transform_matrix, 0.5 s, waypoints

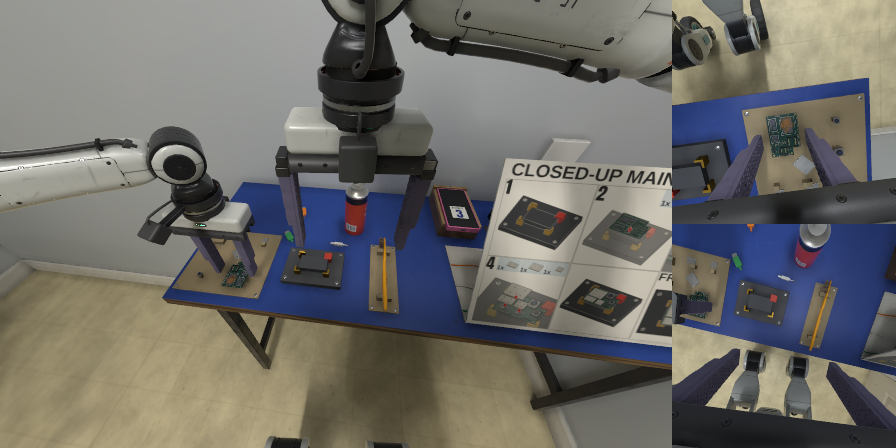R 373 -9 1005, 0 0 -100, 0 -100 0, 128. L 431 225 835, 0 0 -100, 9 100 0, 62. Base. Head 2 45. Camera 151 3 1252, 71 2 -71, 4 -100 0
right matrix: 1.000 0.000 0.000 0.373 0.000 -1.000 0.000 -0.009 0.000 0.000 -1.000 1.005; gripper: 0.128
left matrix: -0.996 0.087 0.001 0.431 0.087 0.996 0.005 0.225 0.000 0.005 -1.000 0.835; gripper: 0.062
base: 0.000 0.000 0.000
head: 0.035 0.786

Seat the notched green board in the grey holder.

left matrix: -0.996 0.087 0.002 0.430 0.087 0.996 0.004 0.227 -0.002 0.004 -1.000 0.823
